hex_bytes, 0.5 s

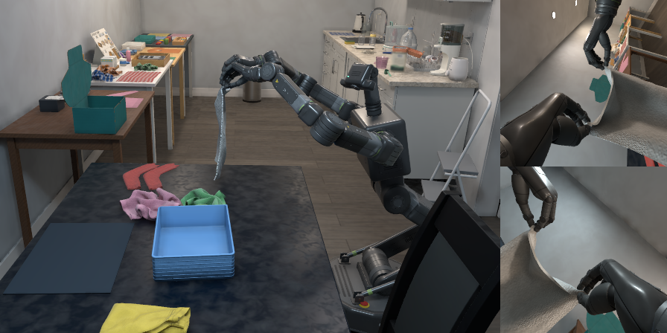R -90 433 2145, -76 64 -12, -54 -72 -44, 0, tips 14 42 123, 21 57 125, 4 57 125, -12 52 122, -27 53 109. L -84 430 1936, -76 64 12, 34 54 -77, 0, tips 16 -44 123, 22 -58 126, 4 -52 124, -12 -49 122, -27 -52 110. Base. Camera 1632, 1 37 93, 100 -2 0

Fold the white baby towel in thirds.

800800800800800800FFF800800800800800800800800800800800800800800800800800800800800800FFF800800800800800800800800800800800800800800800800800800
